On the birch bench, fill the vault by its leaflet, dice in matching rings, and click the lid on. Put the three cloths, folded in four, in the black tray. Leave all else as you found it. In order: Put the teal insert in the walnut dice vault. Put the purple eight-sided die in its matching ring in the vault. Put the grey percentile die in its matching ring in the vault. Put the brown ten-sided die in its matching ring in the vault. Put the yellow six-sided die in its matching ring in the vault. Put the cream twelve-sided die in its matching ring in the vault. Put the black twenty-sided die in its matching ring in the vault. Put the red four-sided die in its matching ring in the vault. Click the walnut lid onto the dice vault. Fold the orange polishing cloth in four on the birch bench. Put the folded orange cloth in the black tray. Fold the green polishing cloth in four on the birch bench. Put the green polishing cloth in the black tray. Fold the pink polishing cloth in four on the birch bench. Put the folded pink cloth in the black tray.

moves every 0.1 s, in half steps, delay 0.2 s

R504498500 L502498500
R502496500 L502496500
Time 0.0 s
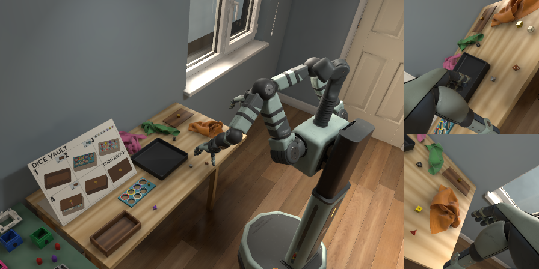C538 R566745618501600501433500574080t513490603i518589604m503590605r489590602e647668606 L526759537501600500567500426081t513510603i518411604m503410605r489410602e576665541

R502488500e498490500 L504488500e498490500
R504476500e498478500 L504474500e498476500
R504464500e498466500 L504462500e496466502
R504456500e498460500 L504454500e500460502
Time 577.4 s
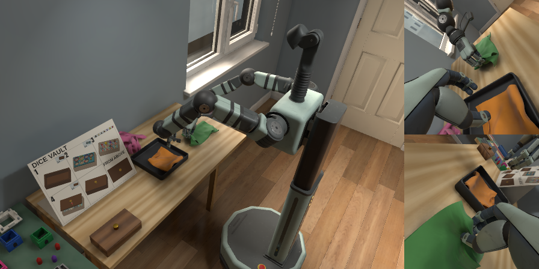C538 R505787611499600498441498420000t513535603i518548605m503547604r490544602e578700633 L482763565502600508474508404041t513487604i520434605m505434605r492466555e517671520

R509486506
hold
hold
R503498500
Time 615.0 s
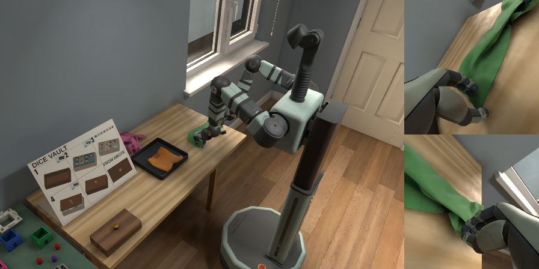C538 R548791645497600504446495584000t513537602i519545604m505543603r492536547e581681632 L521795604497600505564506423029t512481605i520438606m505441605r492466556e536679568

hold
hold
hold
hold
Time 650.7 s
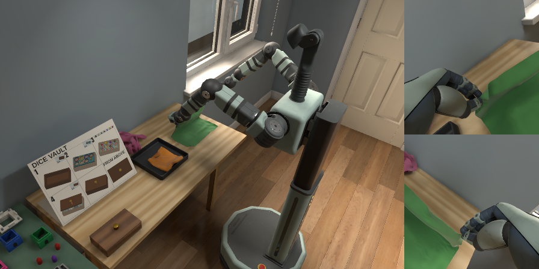C538 R525768667473592473414490550000t513538603i520543605m504541603r492536547e608675662 L488772618516593532576510436000t513464603i520454604m506455604r492464547e524675550

R521520485506502505500 L518518487502500506500
R521520485506502505500 L518518487502500506500
R521520485505500504500 L517518486505500507500
R520522486505500504500 L518518487505500507500
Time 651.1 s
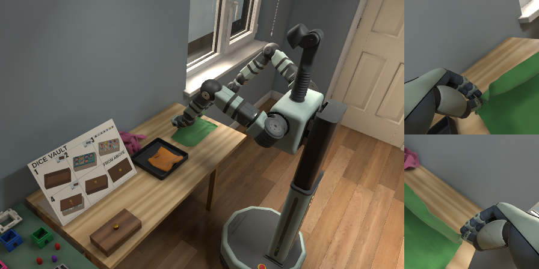C538 R529773664470593477415485550000t513538603i520543605m504541603r492536547e608677662 L492776616511593534575514436000t513464603i520454604m506455604r492464547e524676551

R521522485506500505500 L518518487503500508500
R521522485506502505500 L518518487503500508500
R521520485506502505500 L518518487503500508500
R521520485508502504500 L517518486503500508500
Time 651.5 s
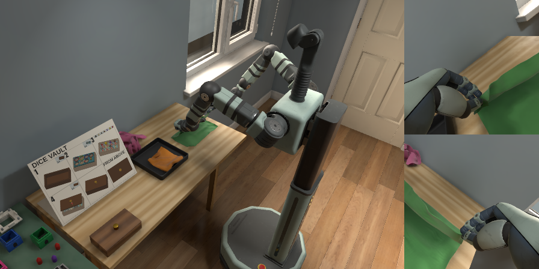C538 R533778662467592481415480550000t513538603i520543605m504541603r492536547e608680664 L495780613507593536574519436000t513464603i520454604m506455604r492464547e523678551

R521520485508500504500 L517518486503498508500
R520520483506500505500 L518520487505498507500
R520522486506502505500 L519520489506500508500
R520522486506502505500 L516518489504500509500
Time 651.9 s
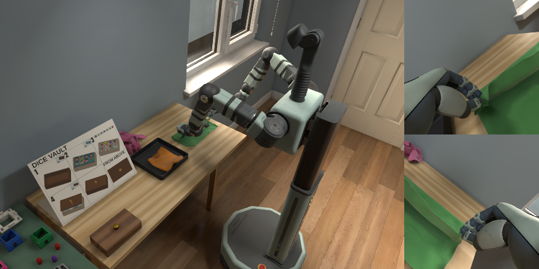C538 R537783659464592486417474549000t513538603i520543605m504541603r492536547e608684665 L498784611501593538574525437000t513464603i520454604m506455604r492464547e523681552

R521522485506500505500 L516518489503500508500
R521520485506500505500 L516518489503500508500
R516516489505500504500 L514514488502500506500
R511510492504500502500 L510510490502500503500
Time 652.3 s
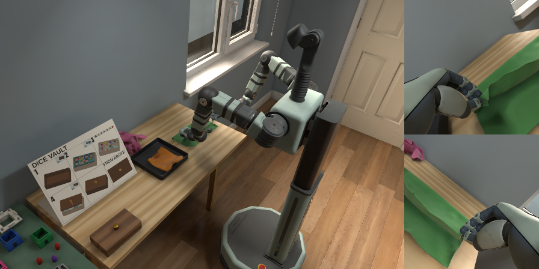C538 R541787656460591490418469548000t513538603i520543605m504541603r492536547e607689666 L501788609496591541572531438000t513464603i520454604m506455604r492464547e522686553

R507504495
R503500498501502502500 L503500498501500502500
hold
hold
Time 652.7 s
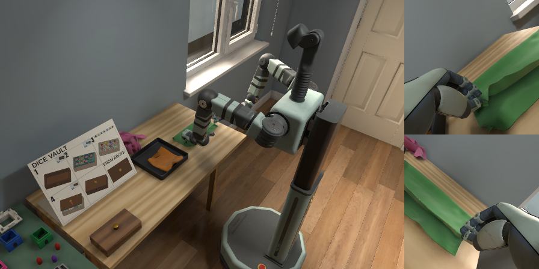C538 R543790655458591493419466547000t513538603i520543605m504541603r492536547e606693666 L503791607493591542571534439000t513464603i520454604m506455604r492464547e522689554

hold
hold
hold
hold
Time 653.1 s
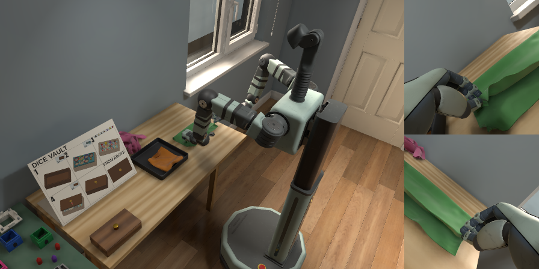C538 R543790655458590493419466548000t513538603i520543605m504541603r492536547e606693666 L503791607493590542571534439000t513464603i520454604m506455604r492464547e522689554

R505500497 L502500496
R507502495 L505502494501500502500
R510506493503500500500 L510504490501502504500
R511506492 L513504491502502506500
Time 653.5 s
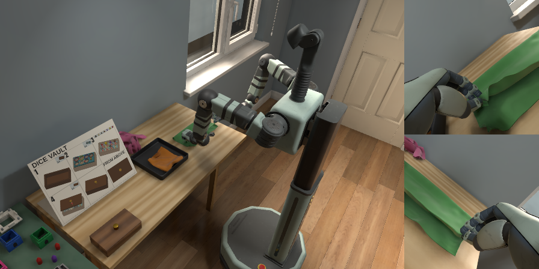C538 R543790655458590493419466548000t513538603i520543605m504541603r492536547e606693666 L503791607493590542571534439000t513464603i520454604m506455604r492464547e522689554

R513506494504500502500 L513504491503502505500
R511506495 L512506489502502503500
R513506494503500500500 L512506489501504504500
R511506492503500500500 L513504491501502504500
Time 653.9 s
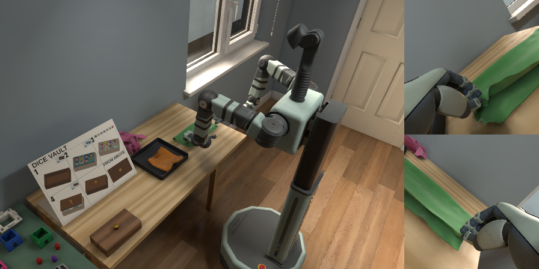C538 R545791654457590495419464547000t513538603i520543605m504541603r492536547e605696666 L505792606490590543569537438000t513464603i520454604m506455604r492464547e523691556

R510504493 L511504492502502503500
R508502494501500502500 L508502494502502503500
hold
hold
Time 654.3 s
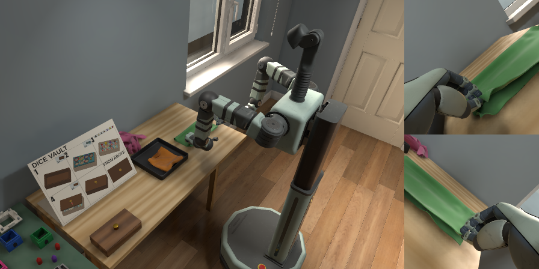C538 R547793653457590497420463547000t513538603i520543605m504541603r492536547e605698665 L508793604489589544567540438000t513464603i520454604m506455604r492464547e523694558

hold
hold
R502498499502502499500m500497499e504500502 L502500496498500501500
Rt501501499i499501499m500503500r500499502e503496505 L504498495497502500500t500498499i499501500m499500499r500500502
R500496500502502496500t500489501i500510500m501512501r500498505 L505498494496502501500t499509501i500493500m500491500r500502505
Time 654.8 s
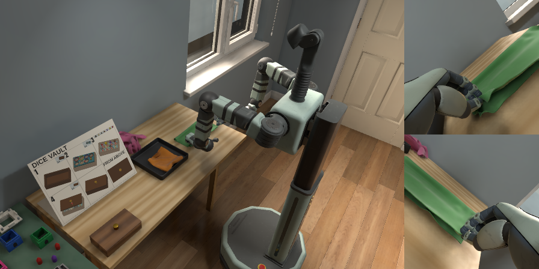C538 R548793652456590497420463546000t513538603i520543605m504541603r492536547e604698665 L508793604488589545567541437000t513464603i520454604m506455604r492464547e524695558

R500494500503502493500t500482502i500514501m501513501r500497506 L504498492496502501500t499515502i500488501m500487501r500502506
Rt500482502i500513501m501514502r500498506 L504498492496502501500t500515502i501488501m500488502r500501505
R502496499500502497500t500489501m500508501r500500504 L504498495496502501500t500509501m500493501r500500504
Rt500496500i500503500 L503498498497502500500i500498500
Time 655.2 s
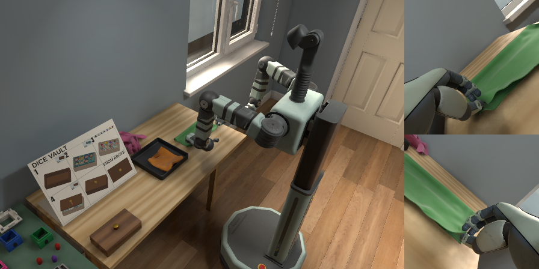C538 R547793653459591499419464547008t513530603i520551605m505551604r492534551e605696665 L508793603488590542566539435011t513471604i520448605m505448604r492466552e524694558

hold
hold
hold
hold
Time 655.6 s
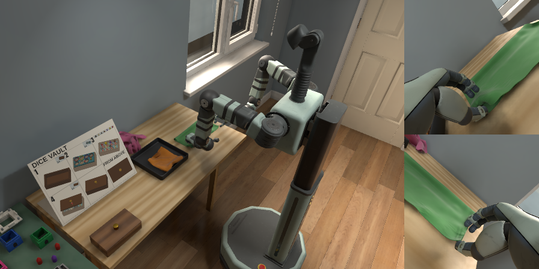C538 R547792653460592499419465548026t513520604i520559605m505559605r492534555e605695665 L509793602489591541565537434026t513480605i520441605m505441605r492466555e524692558

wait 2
R502494499500498497500 L504498495
R502490496501498494500 L506498491497500500500
R502486496501498492500 L508496490494500499500
R502484496501496492500 L508494487492500499500
R501482494501496492500 L510494486492500499500
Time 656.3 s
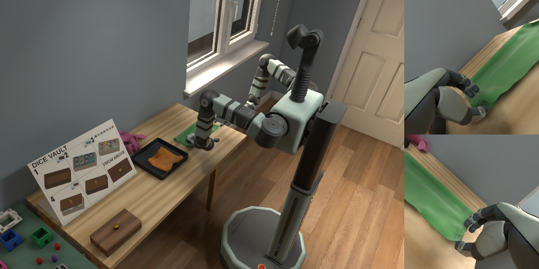C538 R548791653463593499418468547026t513520604i520559605m505559605r492534555e606693665 L509793602489591539565536433026t513480605i520441605m505441605r492466555e524692558

R502484496500496490500 L510496486492500499500
R501484494500496490500 L508494487492502499500
R501482494500496490500 L510494486492502499500
R497484492501494492500 L508490487493502497500
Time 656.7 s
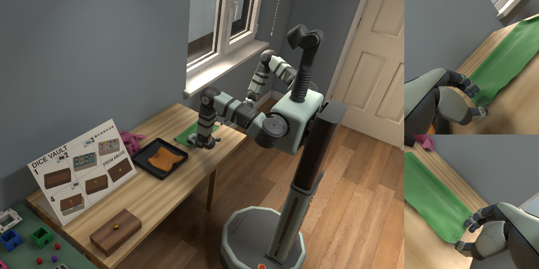C538 R548788652469595499415473545026t513520604i520559605m505559605r492534555e607687665 L511792599490594534565532431026t513480605i520441605m505441605r492466555e525688558

R496484491503494493500 L505488487493502497500
R496484491503492493500 L501484487492502499500
R494484492503492493500e497482492 L501480487493502500500
R495486489503492493500e494484492 L502478489494502499500
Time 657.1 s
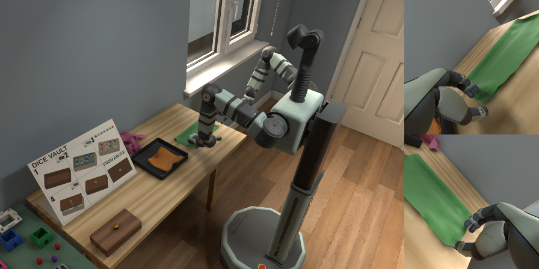C538 R547785651475597499412478541026t513520604i520559605m505559605r492534555e607682663 L512790596492596529565527428026t513480605i520441605m505441605r492466555e525684557

R495486489504492492500e492484489 L499478488493502500500
R495486489504492492500 L499478488492502499500
R495484489503492493500 L499478488493504497500
R495484489503492493500 L500478490494504499500
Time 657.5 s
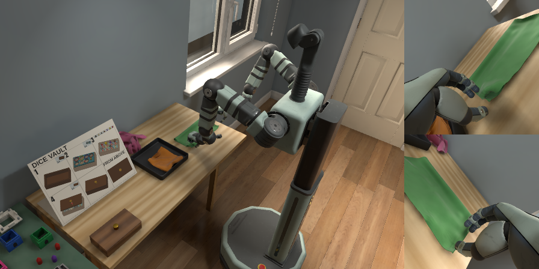C538 R546782649480598500408482536026t513520604i520559605m505559605r492534555e606677661 L512786594493597524564523426026t513480605i520441605m505441605r492466555e527677556

R495486489503492493500 L499478488493502500500
R495488493502494496500 L499482491
R498492494 L501488494497502500500
R499496496502498499500
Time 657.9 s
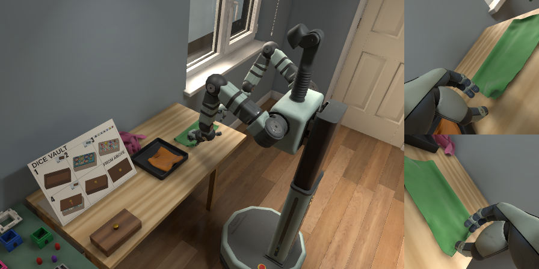C538 R544779647485599501406486530026t513520604i520559605m505559605r492534555e605673658 L512782592494598519562518424026t513480605i520441605m505441605r492466555e529671555

L500496497
R502498499 L500498497
hold
R502498499t500498500i500502500m500502500 Lt500501500i500499500
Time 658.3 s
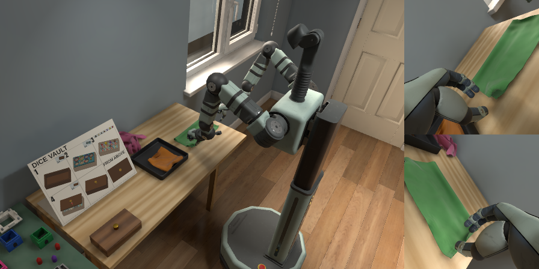C538 R544779647486599501405486529026t513520604i520559605m505559605r492534555e604672657 L512781591495598518562518423026t513480605i520441605m505441605r492466555e530669555

R495496493500494500500t500495500i500505500m500506500 L498494494498504501500t500505500i500496500m500496500
R485492486500488497500t500492500i500508500m500508500 L493486490497510500500t500507500i500493500m500493500
R477488477500482497500t500493500 L487478485498514501500
R470486472500476497500m500504500 L482474481498518501500
R469486470502474496500 L482472478497520500500
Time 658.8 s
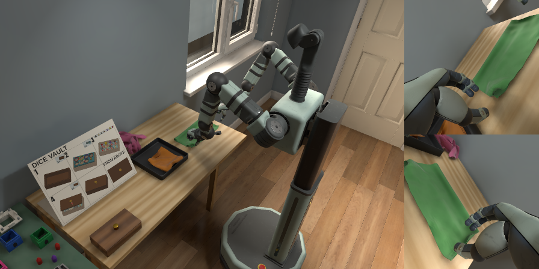C538 R543778646487599501404487525035t513515604i520564605m505564605r492534555e604671657 L511779591495598517559517421034t513484605i520438605m505437606r492466555e530668553

R469486470503474498500 L483472480497520500500
R469486470502474499500 L483472480497518502500
R470486472500472497500 L482472481497518502500
R470488472500472497500 L482474481497520500500
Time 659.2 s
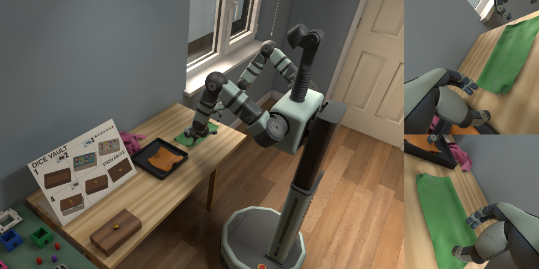C538 R536776640489599500401489507043t513511604i520567605m505568605r492534555e601670653 L507774587497599516547516413040t513487605i520434605m505434606r492466555e528664547

R470492472500474497500 L482476481497520500500
R469498473502474496500 L481480479498520501500
R467504474503474498500 L481484479498518501500
R467506474502474499500 L481488479497518502500
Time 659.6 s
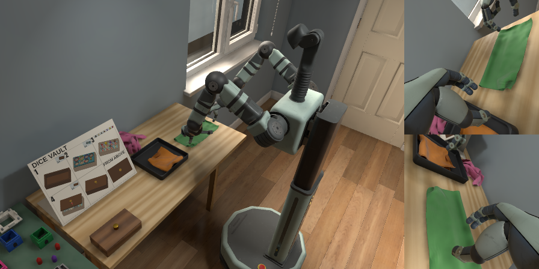C538 R529773634492600498401492487043t513511604i520567605m505568605r492534555e598670650 L503769583499599514535514407040t513487605i520434605m505434606r492466555e528661542

R469506473500474497500 L482490481497520502500
R469506473500474497500 L480492482498520501500
R467504474502474499500 L479496481497518500500
R468506476502474499500 L479496478497518500500
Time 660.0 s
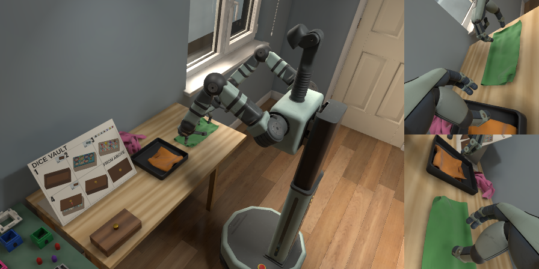C538 R522775628495600499405494468043t513511604i520567605m505568605r492534555e592673647 L498766579499599513521513403040t513487605i520434605m505434606r492466555e526661537

R470506475500474497500 L481494479498520501500
R470506475500474497500 L480494482498520501500
R470506475502474499500 L480494482498520501500
R468506476502474499500 L480494482498518501500
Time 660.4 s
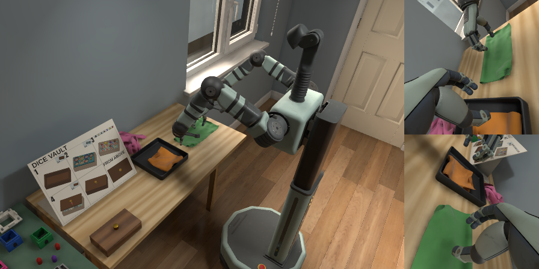C538 R515776622497600499413497450043t513511604i520567605m505568605r492534555e587679643 L493765574501599512507512401040t513487605i520434605m505434606r492466555e524663534

R468508476502476499500 L482494481498518501500
R468516476502476496500 L482494481498520501500
R468526476502476496500 L480492482498520501500
R470540477503478498500 L479494481497518502500
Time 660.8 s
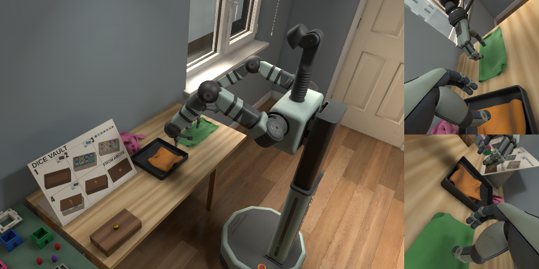C538 R508778617499600499424499434043t513511604i520567605m505568605r492534555e582686638 L489764570502599510493510401040t513487605i520434605m505434606r492466555e521667531

R472548478503480498500 L482494481497518502500
R480544482502484499500 L486494488498516501500
R486532488502490499500 L491496491500510500500
R495516493 L498498494500504500500
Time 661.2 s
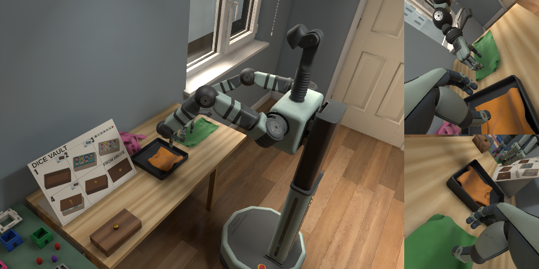C538 R500786611502600501437502423043t513511604i520567605m505568605r492534555e577702630 L484763566502600508478508403040t513487605i520434605m505434606r492466555e518670528

hold
R504496502501500502500
hold
R506498501
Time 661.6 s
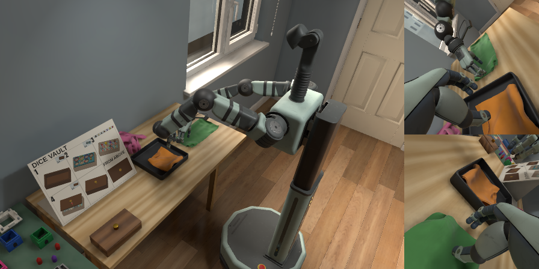C538 R498790609503600502440503420043t513511604i520567605m505568605r492534555e576712626 L482763565502600508474508404040t513487605i520434605m505434606r492466555e517672526

hold
hold
hold
hold
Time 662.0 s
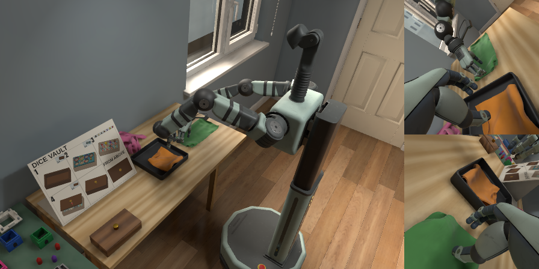C538 R498790610502600503441503420043t513511604i520567605m505568605r492534555e576712626 L482763565502600508474508404040t513487605i520434605m505434606r492466555e517672526

R507496500 L504496502
R508496501 L505496504
hold
hold
hold
